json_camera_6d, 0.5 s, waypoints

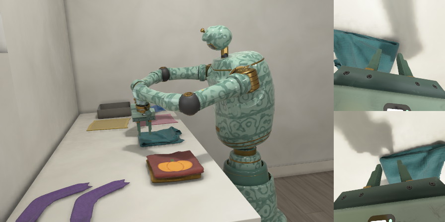R -137 76 1604, 9 99 7, 99 -10 12, 40. L -110 109 1430, 4 93 36, -99 9 -12, 40. Base. Camera 1282, -6 -97 -22
{"right": {"position": [-0.137, 0.076, 1.604], "rotation": [-0.131, -0.062, 0.989, 0.987, -0.100, 0.124], "gripper": 0.040}, "left": {"position": [-0.110, 0.109, 1.430], "rotation": [0.148, 0.350, -0.925, -0.988, 0.089, -0.124], "gripper": 0.040}, "base": [0.000, 0.000, 0.000]}

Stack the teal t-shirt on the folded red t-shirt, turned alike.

{"right": {"position": [-0.158, 0.102, 1.589], "rotation": [-0.132, -0.064, 0.989, 0.988, -0.089, 0.126], "gripper": 0.040}, "left": {"position": [-0.134, 0.130, 1.440], "rotation": [0.148, 0.350, -0.925, -0.988, 0.084, -0.127], "gripper": 0.040}, "base": [0.000, 0.000, 0.000]}
